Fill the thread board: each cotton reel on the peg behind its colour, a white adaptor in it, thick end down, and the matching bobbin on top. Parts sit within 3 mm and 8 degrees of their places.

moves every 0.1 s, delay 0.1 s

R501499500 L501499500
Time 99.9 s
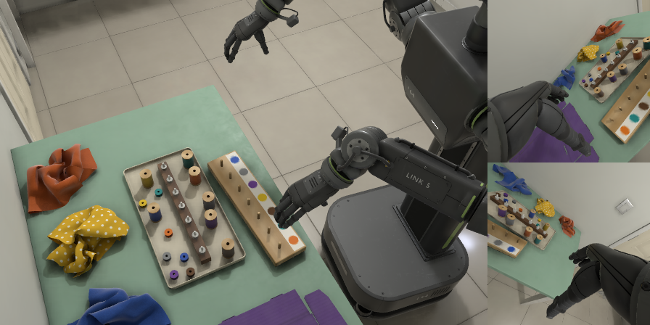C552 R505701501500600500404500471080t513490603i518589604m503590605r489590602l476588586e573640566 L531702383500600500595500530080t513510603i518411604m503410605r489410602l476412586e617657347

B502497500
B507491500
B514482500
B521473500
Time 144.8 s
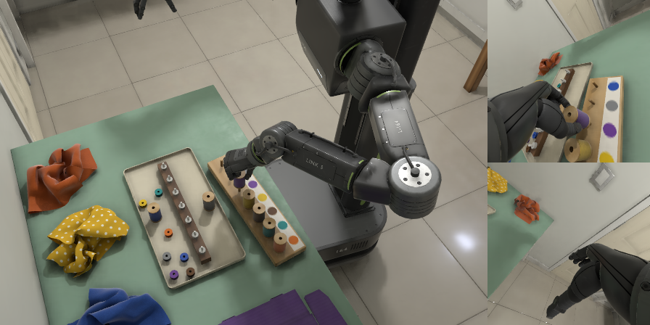C552 R440701547500600500404500471080t513490603i518589604m503590605r489590602l476588586e508640611 L499739431500600500598500478015t512481605i513445606m505463553r492465548l482465543e583683383

L501506500
Re499500499 L501507500e498497500
L501507501
L501506501t503480494m500499499r500499499l500500499
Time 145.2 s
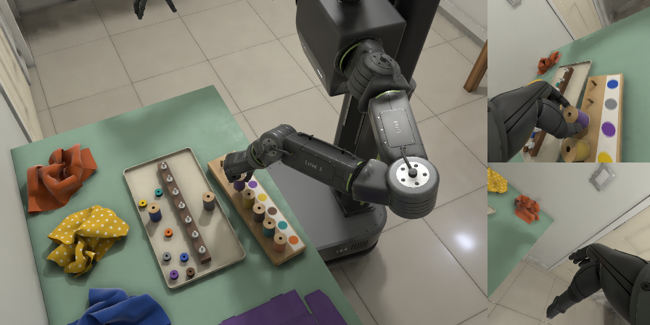C552 R440701547500600500404500471080t513490603i518589604m503590605r489590602l476588586e508640611 L499741431500600500598500478015t512481605i513445606m505463553r492465548l482465543e582683383

L501506501
L501506500
L501507500
L501507500
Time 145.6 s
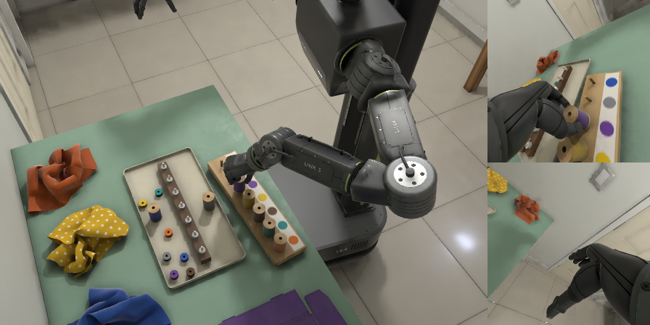C552 R440701547500600500404500471080t513490603i518589604m503590605r489590602l476588586e508640611 L499744431500600500598500478015t514481604i513444606m505462552r492465547l482465543e581683383

L501507501
L501506501
hold
hold
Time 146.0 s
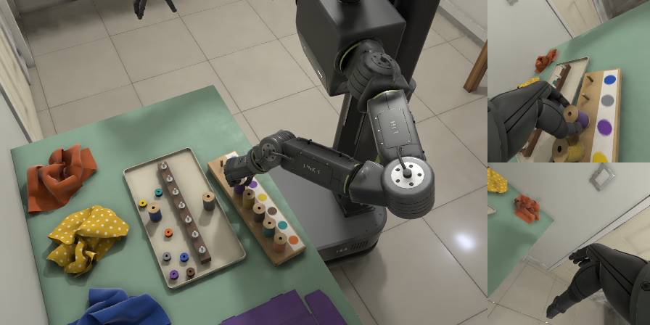C552 R440701547500600500404500471080t513490603i518589604m503590605r489590602l476588586e508640611 L499746431500600500598500478015t514481604i513444606m505462552r492465547l482465543e581683383

hold
L500500500500499500500t501488497i502512496
L500500500500498500500t500497499i500503499
L500500500500497500500t500501500i500499500
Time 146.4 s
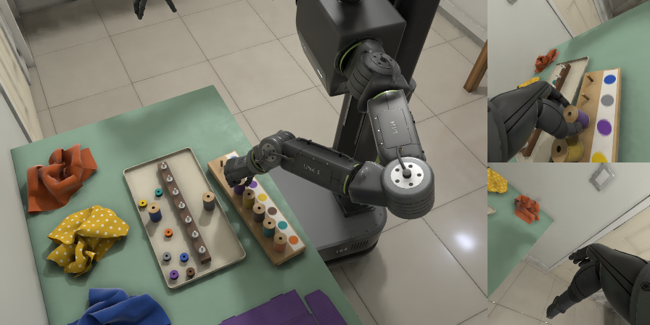C552 R440701547500600500404500471080t513490603i518589604m503590605r489590602l476588586e508640611 L499746431500600500598500479016t513482604i513444605m505462552r492465547l482465543e581683383

L501500500500497500500t500501500i500498500
L501499500500497500500t500502500i500498500
L501498500500496501500t500502500i500498500
L501493500t500506500i500492500m500501502r500500501l500500501
